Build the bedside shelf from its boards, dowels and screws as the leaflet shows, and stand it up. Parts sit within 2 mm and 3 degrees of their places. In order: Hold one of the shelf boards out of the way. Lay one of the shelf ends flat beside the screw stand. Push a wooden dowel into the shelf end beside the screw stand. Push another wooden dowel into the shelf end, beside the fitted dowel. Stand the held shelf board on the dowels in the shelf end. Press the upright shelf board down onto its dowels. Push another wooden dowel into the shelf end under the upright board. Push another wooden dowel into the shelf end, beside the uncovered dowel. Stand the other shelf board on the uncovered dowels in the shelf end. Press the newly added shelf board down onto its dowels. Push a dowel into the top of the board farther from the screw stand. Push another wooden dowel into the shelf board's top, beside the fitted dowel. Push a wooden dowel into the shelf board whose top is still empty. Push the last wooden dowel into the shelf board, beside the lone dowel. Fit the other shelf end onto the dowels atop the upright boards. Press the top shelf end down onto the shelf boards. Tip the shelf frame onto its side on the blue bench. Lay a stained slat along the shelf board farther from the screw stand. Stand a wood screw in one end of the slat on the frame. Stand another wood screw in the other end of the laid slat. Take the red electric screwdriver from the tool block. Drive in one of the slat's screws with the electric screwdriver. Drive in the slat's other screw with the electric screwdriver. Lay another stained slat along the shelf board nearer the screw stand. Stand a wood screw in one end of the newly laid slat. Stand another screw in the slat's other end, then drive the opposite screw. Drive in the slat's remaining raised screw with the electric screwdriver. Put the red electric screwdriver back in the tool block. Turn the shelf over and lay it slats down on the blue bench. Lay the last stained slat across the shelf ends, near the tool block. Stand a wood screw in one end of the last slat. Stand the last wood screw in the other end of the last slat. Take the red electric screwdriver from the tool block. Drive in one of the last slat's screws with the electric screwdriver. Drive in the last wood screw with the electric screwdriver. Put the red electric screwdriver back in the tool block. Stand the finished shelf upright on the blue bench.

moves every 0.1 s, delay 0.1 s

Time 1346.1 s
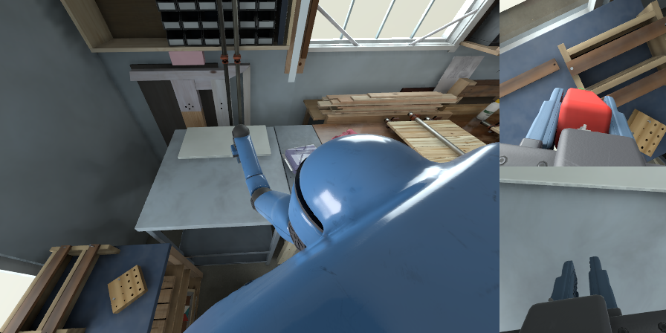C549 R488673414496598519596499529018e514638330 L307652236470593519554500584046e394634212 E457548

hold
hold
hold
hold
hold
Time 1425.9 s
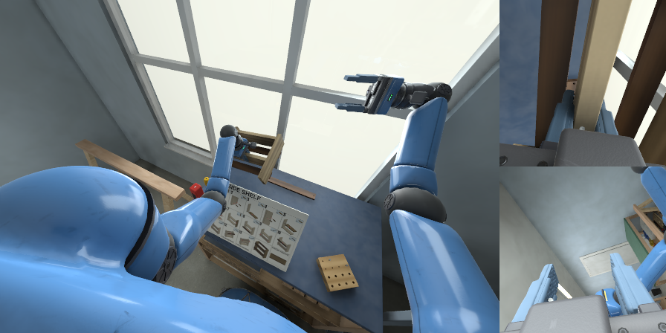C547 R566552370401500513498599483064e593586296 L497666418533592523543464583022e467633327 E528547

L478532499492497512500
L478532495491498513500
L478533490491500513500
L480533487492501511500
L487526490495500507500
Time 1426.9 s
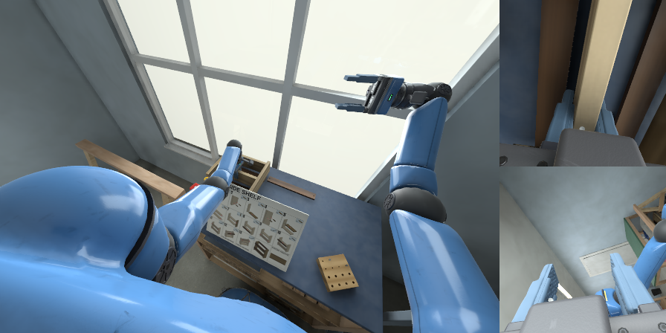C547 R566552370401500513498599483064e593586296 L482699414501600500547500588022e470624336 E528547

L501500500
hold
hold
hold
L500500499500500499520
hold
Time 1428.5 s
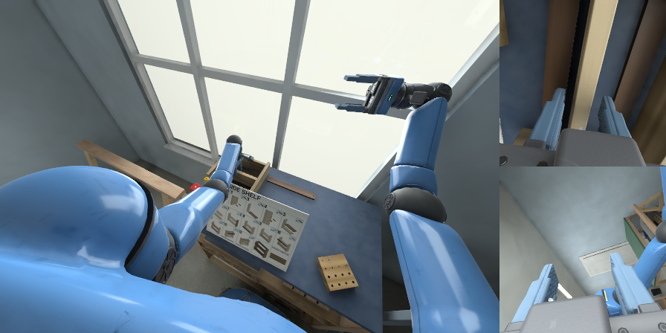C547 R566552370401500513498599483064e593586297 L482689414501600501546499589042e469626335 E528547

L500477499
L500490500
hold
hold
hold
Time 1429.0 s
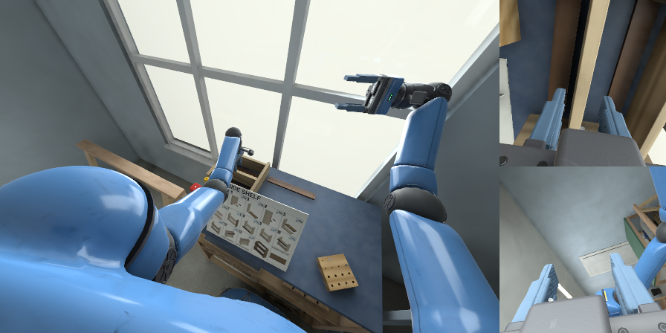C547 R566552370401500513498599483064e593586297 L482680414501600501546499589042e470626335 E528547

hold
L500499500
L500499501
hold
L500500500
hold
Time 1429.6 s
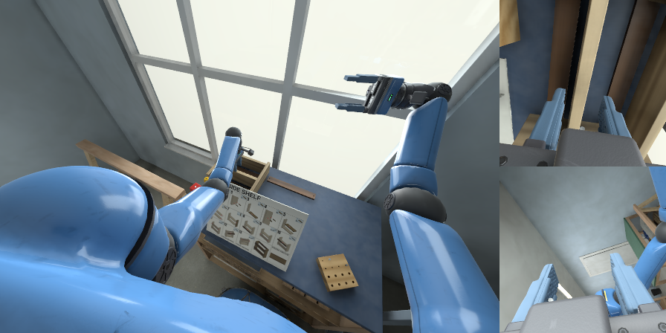C547 R566552370401500513498599483064e593586297 L482680415501600501546499589042e470625335 E528547

hold
R504507503504502497503 L492488507502499500500
R508516508508505494500 L484477514505497500500
R511521510510506493500 L480470519507496500500
R512523510512507492500 L478468520508496500500
R514524511513507490495 L477466521508496500500
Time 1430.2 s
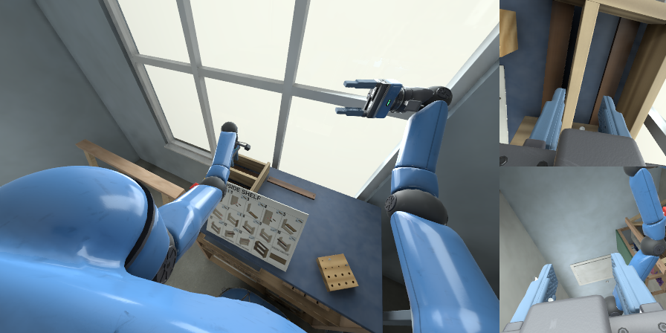C547 R569558373402505519504600493067e594587296 L476671420501600507543493590042e467623337 E528547

R516526511513506489500 L476466521508496500500
R517527510512506488500 L477467520508496500500
R517527509512505488505 L479469519507496500500
R517527508512504487500 L482473517506496500500
R518528507512504486500 L485478513505497500500
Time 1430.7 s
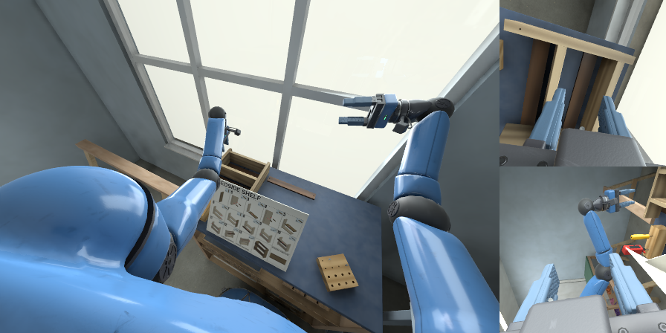C547 R578573379407519533525595516062e597590294 L464653432500597522536479591042e461618342 E528547

R519528506512504486500 L491488507
R520528505511503486500
R520528504510501485500
R521528503510501485500 L501500500
R522528502510501485500 L501500500501500500500
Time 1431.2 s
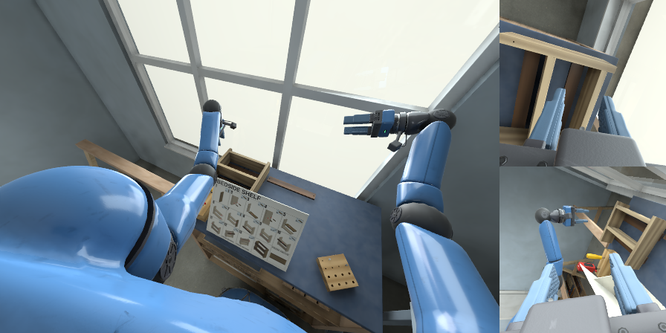C547 R588589382417534543550579534062e599594291 L460647435499596526534475591042e460615344 E528547

R522528500509500484500 L500499500
R521528499508499484500
R522528499508498484500
R523528498507497484500
R523527496507497483500
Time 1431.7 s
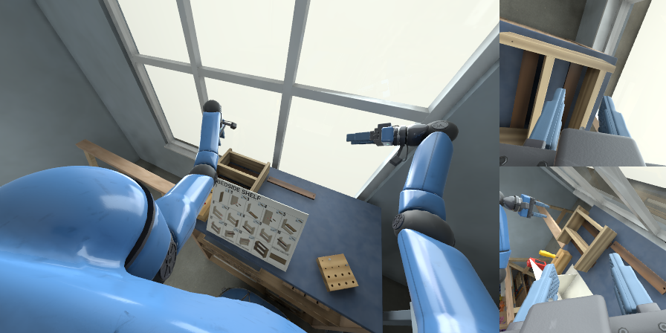C547 R601605382429549550570554547062e601598289 L460647435499596527534475591042e460615343 E528547

R522527495507496483500
R523526494506495484500
R523526493505495484500
R523525493504495484500
R521523492504495485500
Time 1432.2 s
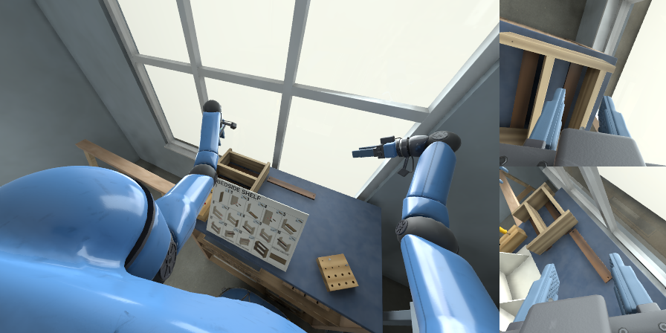C547 R614620380442564551578523559062e603601286 L460647435499596527534475591042e460615343 E528547

R519521492503495486500
R517518492502495488500
R514513493501495490500
R508508496
hold
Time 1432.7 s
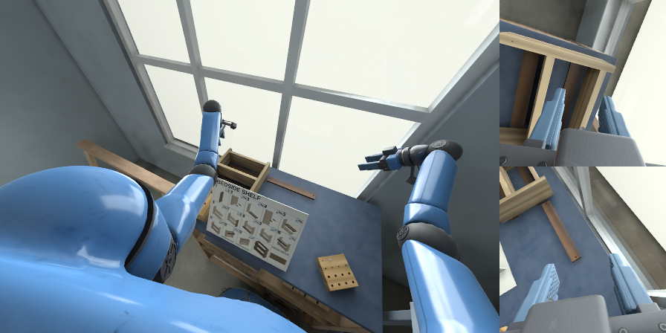C547 R624631376454574549574501567062e604603283 L460647435499596527534475591042e460615343 E528547

R499499500500500499500
hold
hold
hold
hold
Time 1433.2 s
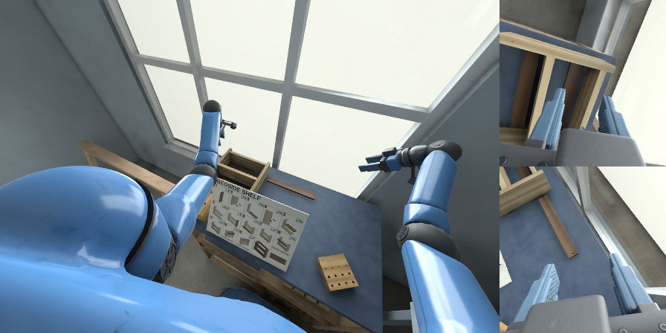C547 R624632375455575549574500568062e604604283 L460647435499596527534475591042e460615343 E528547

R500500500
R500500501
R500500501
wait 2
B500500501
B498500510
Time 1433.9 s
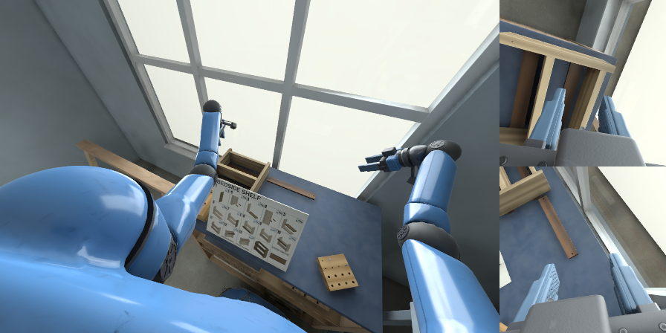C547 R624632376455575549574500568062e604603284 L460647435499596527534475591042e460615343 E528547

B496501525
L498500499 B494501541
B492501553
B490502561
B489502563
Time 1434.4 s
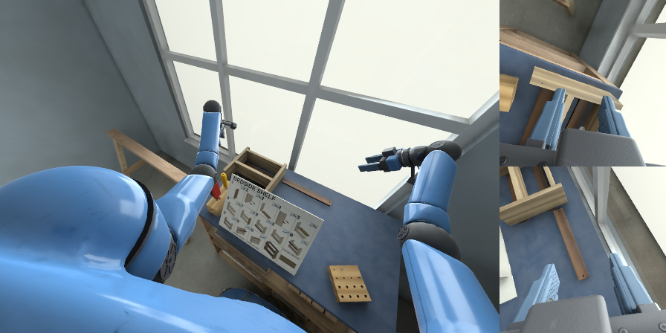C547 R624632376455575549574500568062e605603281 L460647435499596527534475591042e462615344 E528547

L499499499500500500500 B490501561
B492501553
B494501540
B496501524
hold
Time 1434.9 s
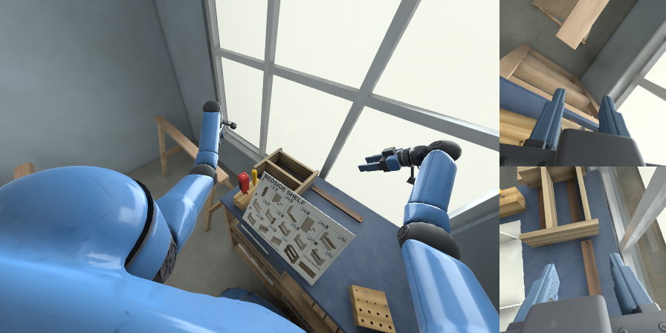C547 R625632376455575549574500568062e606603283 L460647435499596527534475591042e462615344 E528547

hold
hold
hold
hold
hold
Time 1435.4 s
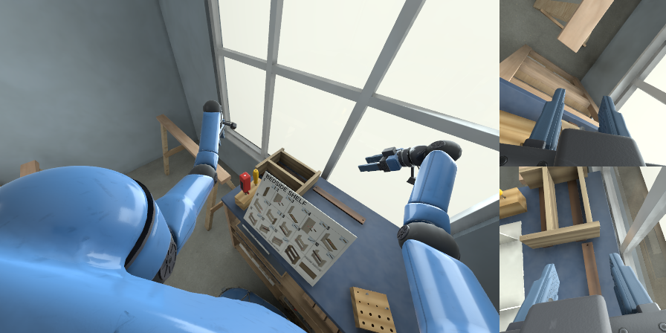C547 R624632376455575549574500567062e604603284 L460647435499596527534475591042e459615343 E528547

R499500499 L499500499
R500503500e500503500 L500503500e500503500
R501508500e500508500 L501508500e500508500
R501512500e500513500 L501512500e500513500
R500516500e500517500 L500516500e500517500
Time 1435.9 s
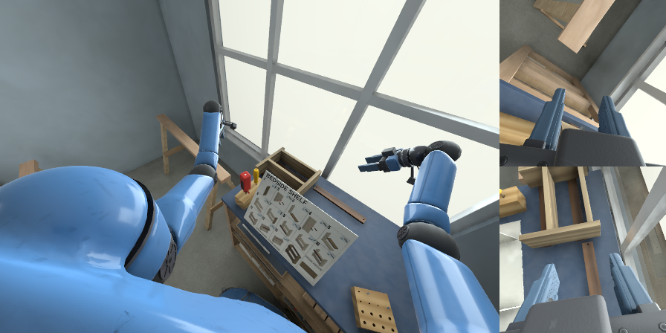C547 R624632376455575549574500567062e604602284 L460648435499596527534475591042e460614343 E528547

R500519500e500519500 L499519500e500520500
R499523500e500521500 L499523500e500521499
R499525500e499522499 L500525500e500522499
R500524499e500522500 L500524499e500522499
R500521499e500521500 L500520499e500521500
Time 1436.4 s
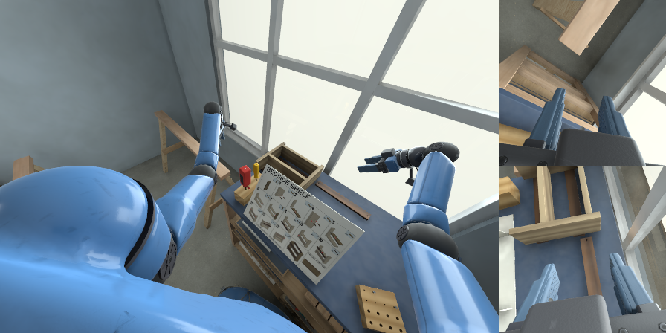C547 R624634376455575549574500568062e604602284 L460649435499596527534475591042e460614343 E528547

R500519499e500520500 L500519500e500520500
R500518500e500519500 L500518500e500519500
R500518500e500519500 L500518500e500519500
R500518500e500519500 L500518500e500520500
R500520500e500520500 L500520499e500521500
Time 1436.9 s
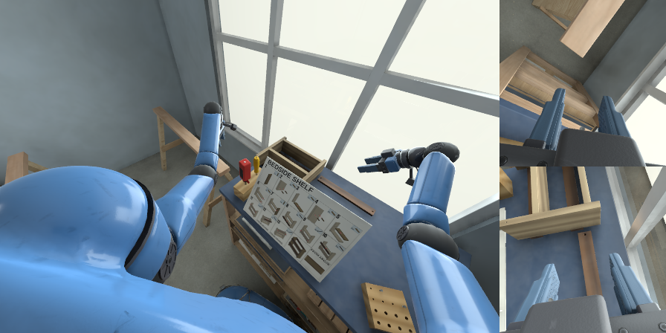C547 R625634376455575549574500567062e604602284 L460649435499596527534475591042e460615343 E528547

R500521500e500521500 L500521499e500521500
R500520499e500521500 L500520500e500520500
R500520499e500521500 L500520500e500520500
R500520500e500521500 L500520500e500520500
R500521500e500521500 L500521499e500521500
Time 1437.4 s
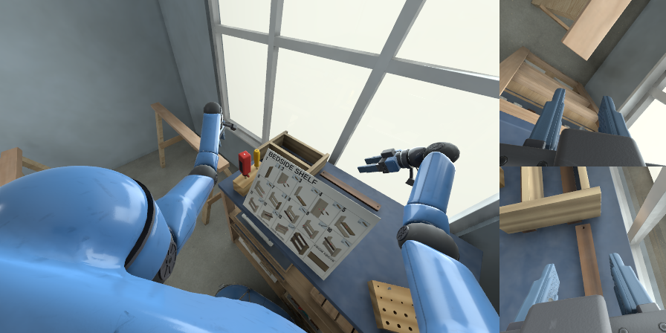C547 R625634376455575549574500567062e604602283 L460649435499596527534475591042e460615343 E528547

R499519500e500520500 L500519500e500520500
R499518499e500520500 L500518500e500519500
R500519499e500519500 L499518500e500519500
R500519500e500519500 L499519499e500520500
R500519500e500520500 L500520499e500520500
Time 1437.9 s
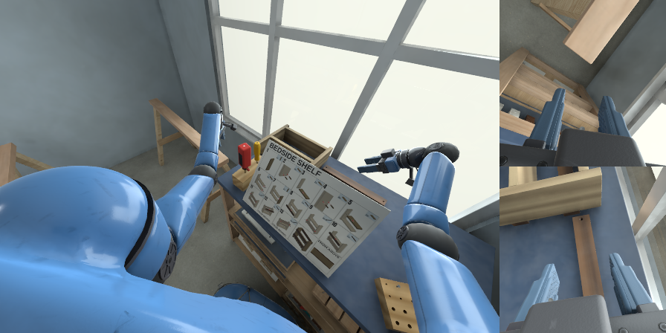C547 R624634376455575549574500568062e604603283 L460649435499596527534475591042e460615343 E528547

R500519500e500520500 L500519500e500520500
R500519500e500520500 L500519500e500520500
R500519500e500520500 L500519500e500520500
R500518499e500520500 L500518500e500520500
R500516499e500519500 L500516500e500519501
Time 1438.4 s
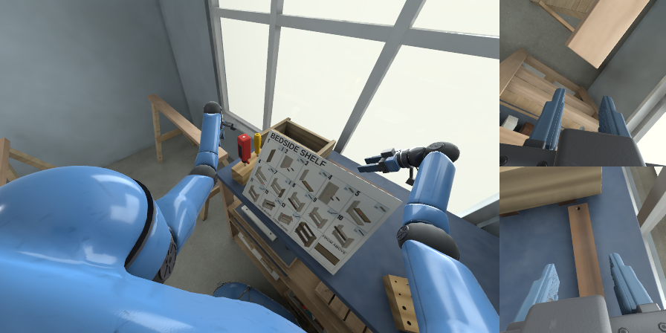C547 R624633376455575549574500567062e604602284 L460649435499596527534475591042e460615343 E528547

R500512500e500516501 L500512499e500516501
R500507500e500510501 L500507499e500510501
L500503500
hold
hold
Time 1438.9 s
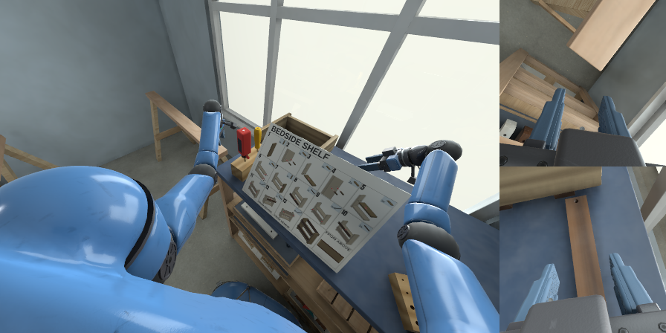C547 R624632376455575549574500567062e604603284 L460647435499596527534475591042e460615343 E528547

hold
hold
R501501500
hold
hold
hold
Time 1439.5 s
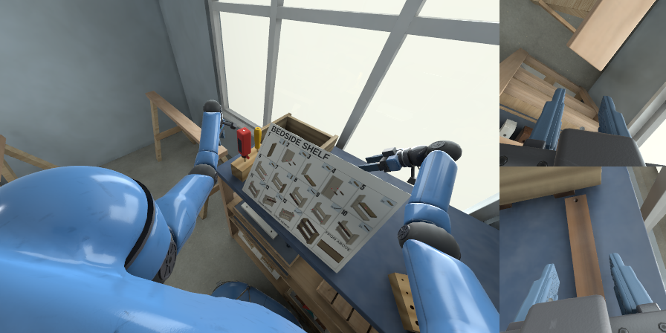C547 R625632376455575549574500568062e604603284 L460647435499596527534475591042e460615343 E528547

R500507500
R501515500500500501500
R501517499
R501515499
R500514500
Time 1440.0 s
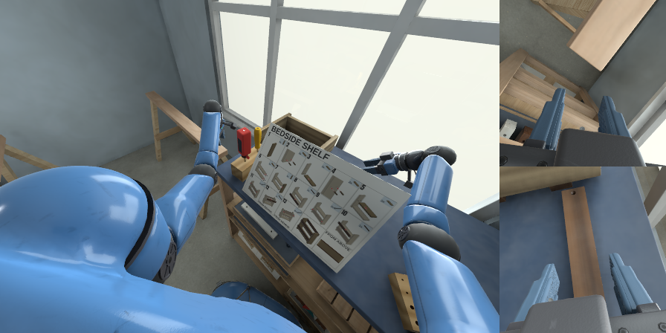C547 R625638376454574549574501568062e604604283 L460647435499596527534475591042e460615343 E528547

R499512500
R499511499
R500510499
R500506500
R500502500
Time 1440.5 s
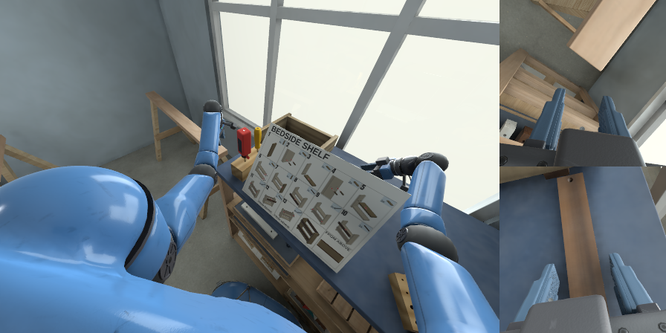C547 R625645376454574549574501568062e604605283 L460647435499596527534475591042e460615343 E528547

hold
R500499500500500500460
R500499500500500500460
R500500500501500500460
R500500499501500500460
R500500499500500500460
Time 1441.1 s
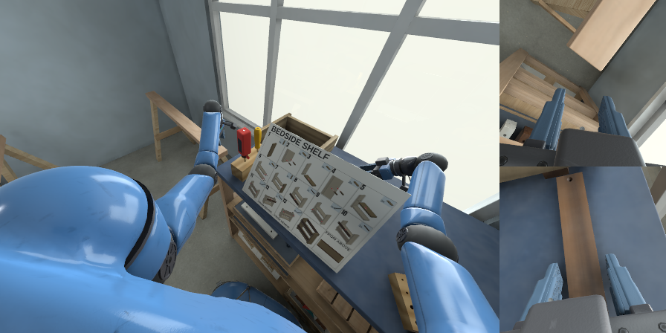C547 R625645376454574550574500568046e604605283 L460647435499596527534475591042e460615343 E528547

R500499500500500500490
R500498500500500500490
R500492500500500500490
R500485500
R500482500
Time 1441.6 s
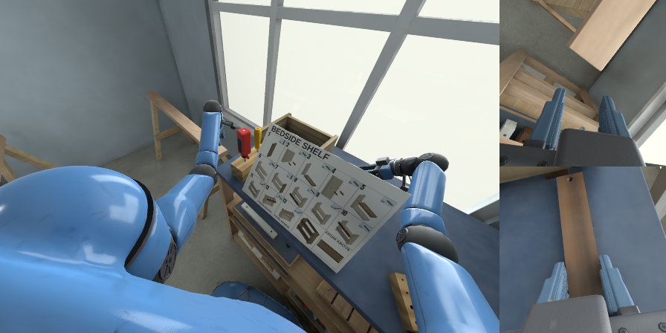C547 R625644376454574550574500567039e604605283 L460647435499596527534475591042e460615343 E528547

R499483499
R499490499
hold
hold
hold
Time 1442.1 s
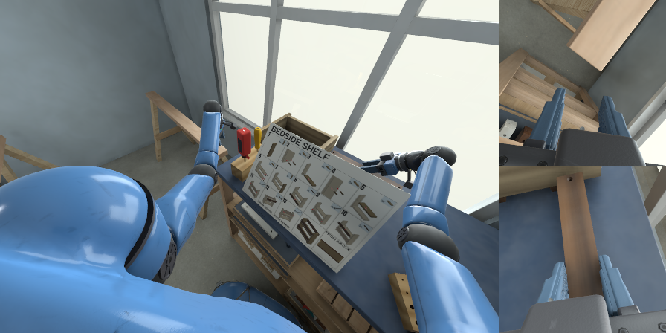C547 R625637376454574550574500568039e604604283 L460647435499596527534475591042e460615343 E528547

hold
R500498500 L500498499
R500495500e501495501 L500496499e500497500
R500492499e500491501 L500493500e500492500
R500488499e500488500 L499488500e500488500
R500485499e500485500 L499484499e500486500
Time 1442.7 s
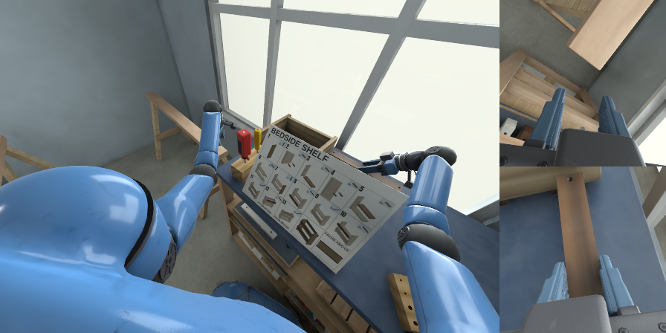C547 R625637376454574549574500568039e604605283 L460648435499596527534475591042e460616343 E528547

R500481500e500481501 L500481499e500482500
R500478500e500478501 L500479500e500479500
R500475499e500478501 L500476500e500478501
R500473499e500478501 L500473500e500477501
R500474500e500478501 L500474500e500478501
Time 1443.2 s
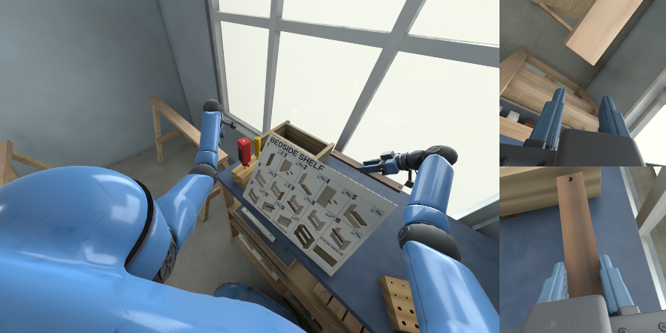C547 R625636376454574549574500568039e604605283 L460646435499596527534475591042e460616343 E528547

R499479500e500479501 L500479499e500480500
R499480499e500479500 L500480499e500480500
R500478499e500478500 L500479500e500479500
R500478500e500478500 L499479500e500479500
R500478500e500478501 L499479499e500480500
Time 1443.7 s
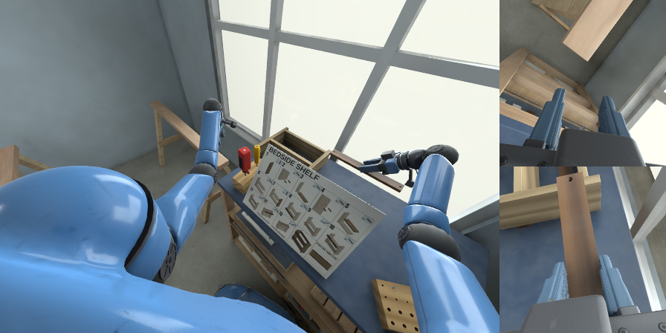C547 R625636376454574550574500568039e604605283 L460646435499596527534475591042e460616344 E528547

R500477499e500478501 L500478499e500479500
R500477499e500478500 L500477500e500478500
R500478499e500478500 L500477500e500478500
R500479500e500478500 L500479500e500479500
R500478500e500479501 L500479499e500480500
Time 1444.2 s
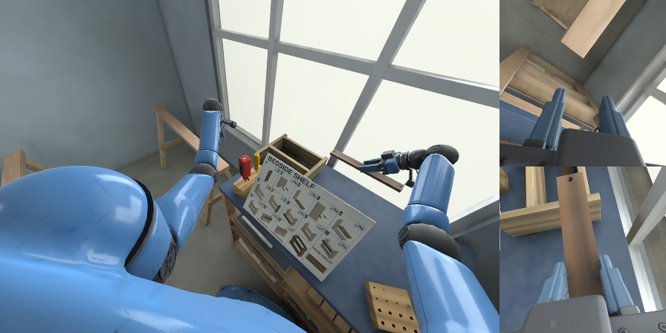C547 R625636376454574550574500568039e604605283 L460646435499596527534475591042e460616344 E528547

R499479500e500480500 L500479499e500480500
R499478499e500479500 L500479500e500479500
R500478499e500478500 L499478500e500479500
R500479499e500478500 L499479499e500480500
R500478500e500478501 L500478499e500479500
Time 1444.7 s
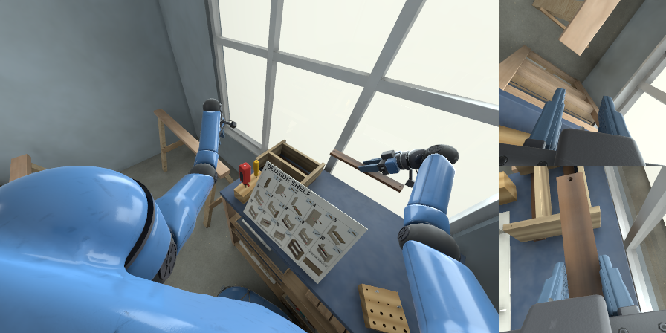C547 R625635376454574550574500568039e604605283 L460646435499596527534475591042e460616344 E528547

R500479500e500478501 L500479500e500479500
R500478499e500478500 L500478500e500479501
R500478499e500479500 L500479500e500479500
R500478500e500478500 L500478500e500479500
R499478500e500478501 L500478499e500479500
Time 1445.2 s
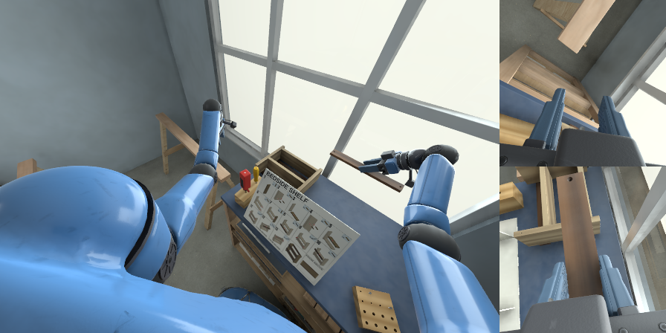C547 R625636376454574550574500568039e604605283 L460646435499596527534475591042e460616344 E528547

R499477499e500478500 L500477499e500479500
R500478499e500478500 L499479499e500479500
R500478499e500478500 L499478500e500478500
R500478500e500478500 L500478500e500478500
R500481500e500479500 L500480500e500480500
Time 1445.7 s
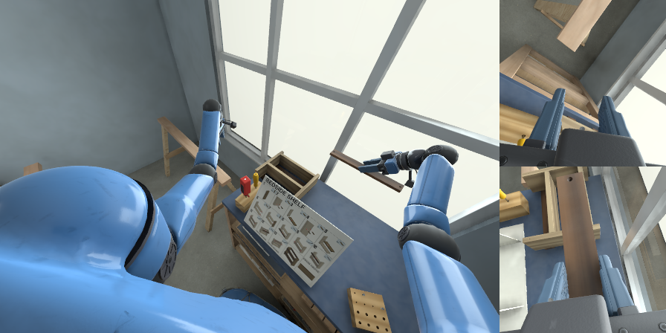C547 R625636376454574550574500568039e604605283 L460646435499596527534475591042e460616344 E528547

R500484499e500480500 L500485499e500482499
R500488499e500485500 L500489499e500487499
R500492499e500491500 L500492500e500492500
R499496500
hold
